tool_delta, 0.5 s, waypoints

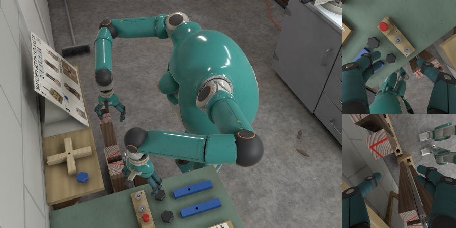R -287 1115 1056, 0 100 0, 100 0 -2, 74, tips 0 -47 145, 12 45 146, -12 45 146. L -107 961 599, -1 100 0, -89 -1 45, 75, tips 0 47 145, 12 -45 147, -12 -45 147. Base. Camera 1966, -1 72 69, 100 1 0

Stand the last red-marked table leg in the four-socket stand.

R557452555499500462501t500500500i500501500m500501500 L500500500500500500501t500500500i500499500m500500500 B500500500
